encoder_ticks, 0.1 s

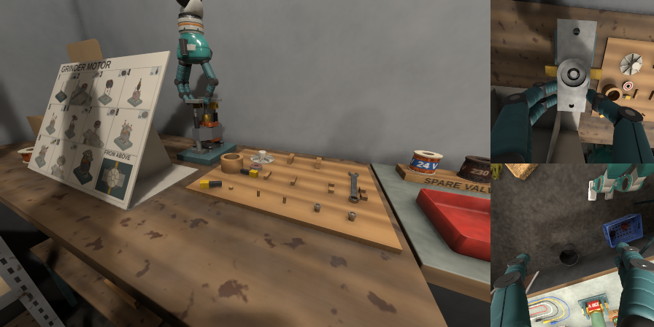R joints 79 111 -53 131 113 -88 -47, 304 -357 194, 0 0 -100, 0 100 0, 126, tips 0 -75 146, 12 74 147, -12 74 147. L joints 120 96 -114 84 -71 82 -62, 451 521 175, 2 3 -100, 36 -93 -2, 37, tips 0 27 145, 12 -27 146, -12 -27 146. Torso joints 469. Base. Head 44 23. Camera 174 65 195, 66 65 -38, 70 -71 0
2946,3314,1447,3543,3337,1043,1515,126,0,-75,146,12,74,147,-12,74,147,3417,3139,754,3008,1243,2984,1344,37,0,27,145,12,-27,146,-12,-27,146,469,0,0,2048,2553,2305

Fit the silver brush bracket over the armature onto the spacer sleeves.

2946,3314,1446,3543,3337,1043,1515,126,0,-75,146,12,74,147,-12,74,147,3410,3138,754,3011,1242,2974,1346,23,0,-10,127,12,3,135,-12,3,134,469,0,0,2048,2553,2305
